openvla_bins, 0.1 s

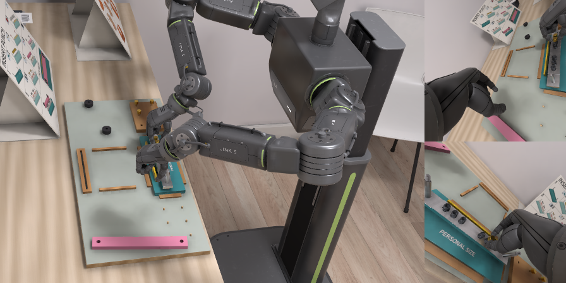R -158 -3 1794, -13 77 62, -96 6 -28, 3, tips 13 28 105, 13 50 106, 5 37 59, -9 34 52, -18 34 47. L -152 81 1533, -14 77 62, 90 36 -25, 18, tips 12 -18 104, 13 -60 106, 6 -37 62, -9 -34 55, -18 -33 50. Base. Camera 1208, 14 -77 -62

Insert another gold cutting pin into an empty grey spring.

127 127 127 128 128 128 17 128 127 128 128 129 128 128 128 128 128 128 128 128 128 128 128 128 128 128 128 128 57 128 128 128 128 128 128 128 128 128 128 128 128 128 128 128 128 128 128
